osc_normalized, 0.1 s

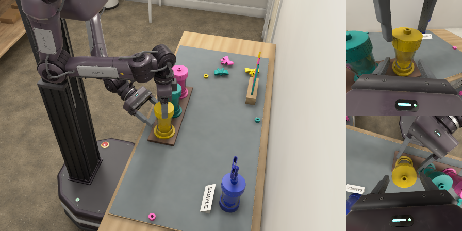R 365 -118 959, 0 0 -100, -33 94 0, 85. L 333 -105 884, 88 -32 -36, -35 -94 0, 78. Base. Camera 614 -995 1823, -17 69 -71, 97 24 1

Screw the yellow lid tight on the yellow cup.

[0.002, 0.002, -0.064, 0.000, 0.000, 0.000, -0.10, 0.052, -0.025, -0.021, 0.000, 0.000, 0.000, 0.15, 0.000, 0.000, 0.000]
